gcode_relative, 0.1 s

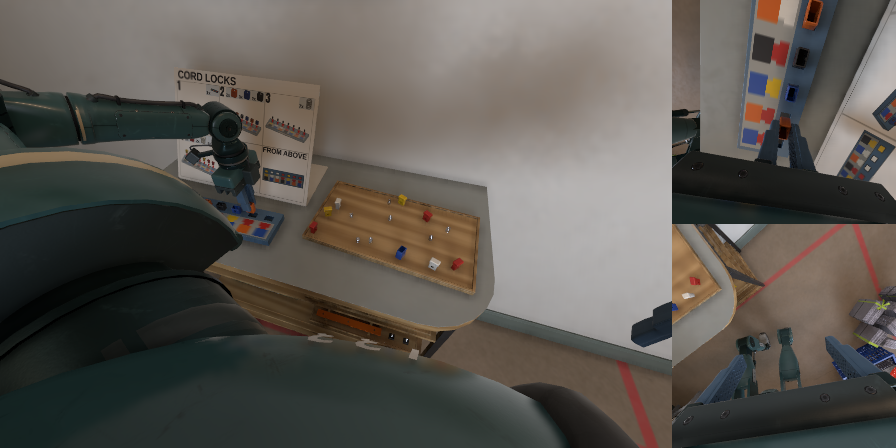R 343 -176 1032, 0 0 -100, 0 -100 0, 110. L 318 518 831, 0 -1 -100, 92 40 -1, 14. Base. Head 40 48. Camera 90 50 1280, 52 43 -74, 64 -77 0

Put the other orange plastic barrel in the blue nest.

T2 G91 G1 X0.1 Y-0.1 Z-1.2 A0.0 B0.0 C0.0 S0.4
